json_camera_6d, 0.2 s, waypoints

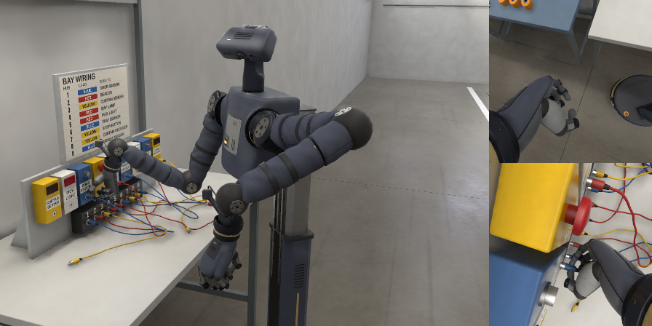R -566 134 1800, -64 72 -27, 24 52 82, 2, tips 16 35 106, 18 58 109, 7 45 63, -11 43 56, -22 42 51. L -41 274 1145, 37 70 61, 75 -61 26, 10, tips 17 -29 107, 17 -65 108, 7 -43 74, -10 -40 66, -21 -39 59. Base. Camera 803, 2 -96 -29
{"right": {"position": [-0.566, 0.134, 1.800], "rotation": [-0.731, -0.458, 0.505, 0.243, 0.518, 0.820], "gripper": 0.002, "thumb": [0.016, 0.035, 0.106], "index": [0.018, 0.058, 0.109], "middle": [0.007, 0.045, 0.063], "ring": [-0.011, 0.043, 0.056], "little": [-0.022, 0.042, 0.051]}, "left": {"position": [-0.041, 0.274, 1.145], "rotation": [-0.554, -0.364, 0.749, 0.748, -0.612, 0.256], "gripper": 0.010, "thumb": [0.017, -0.029, 0.107], "index": [0.017, -0.065, 0.108], "middle": [0.007, -0.043, 0.074], "ring": [-0.010, -0.040, 0.066], "little": [-0.021, -0.039, 0.059]}, "base": [0.000, 0.000, 0.000]}

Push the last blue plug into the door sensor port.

{"right": {"position": [-0.574, 0.132, 1.802], "rotation": [-0.729, -0.463, 0.505, 0.239, 0.519, 0.821], "gripper": 0.000, "thumb": [0.020, 0.054, 0.095], "index": [0.023, 0.038, 0.095], "middle": [0.007, 0.045, 0.063], "ring": [-0.010, 0.043, 0.056], "little": [-0.021, 0.042, 0.051]}, "left": {"position": [-0.044, 0.273, 1.146], "rotation": [-0.554, -0.362, 0.750, 0.747, -0.614, 0.256], "gripper": 0.010, "thumb": [0.017, -0.028, 0.106], "index": [0.017, -0.065, 0.108], "middle": [0.007, -0.044, 0.073], "ring": [-0.010, -0.040, 0.066], "little": [-0.021, -0.040, 0.059]}, "base": [0.000, 0.000, 0.000]}
